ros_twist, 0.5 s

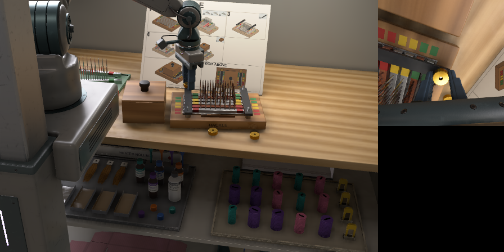R 513 -251 67, 0 -1 -100, 84 55 0, 26. Base. Camera -883 -466 716, 86 13 -49, 16 -99 2

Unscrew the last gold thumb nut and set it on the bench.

twist: {linear: {x: 0.000, y: -0.002, z: 0.000}, angular: {x: 0.01, y: -0.01, z: 2.25}}
gripper: {position: 0.000}
cmd_vel: {linear: {x: 0.000, y: 0.000}, angular: {z: 0.002}}
